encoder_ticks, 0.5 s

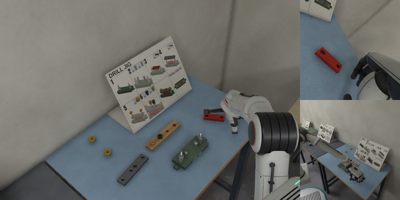R joints 29 26 102 -57 25 44, 617 -380 23, -11 -18 -98, 76 -65 4, 28, tips 23 32 155, 24 101 156, 9 62 105, -14 57 94, -31 55 85. Torso joints 472. Base. Camera -98 388 1082, 67 -32 -67, -47 -88 -4
2381,2346,3210,1399,2332,2552,28,23,32,155,24,101,156,9,62,105,-14,57,94,-31,55,85,472,0,0,2048

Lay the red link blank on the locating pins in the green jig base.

2319,2405,3100,1430,2412,2511,28,23,33,154,23,100,156,9,61,105,-14,57,94,-30,55,85,472,0,0,2048
